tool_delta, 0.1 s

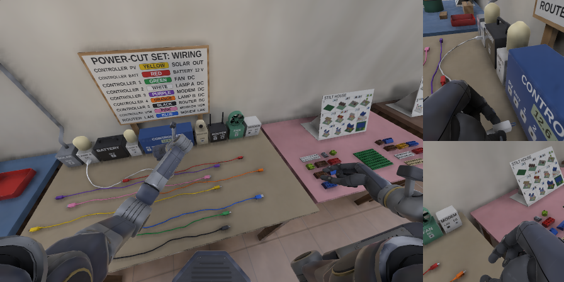R 381 411 247, -56 69 45, 63 0 78, 9, tips 15 29 124, 15 64 126, 6 43 74, -10 40 66, -22 39 59. L -267 599 506, -15 82 56, 97 0 26, 2, tips 16 -34 124, 16 -58 126, 7 -45 64, -10 -43 57, -22 -42 51. Base. Head 0 46. Camera 673, 0 72 70, 100 0 0

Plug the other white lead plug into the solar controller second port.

R500500500500500500499t500500500i499499500m500500499r500500500l500500500 L498504518504500495498t500493498i501508498m500500500r500500499l501501500 B500500500
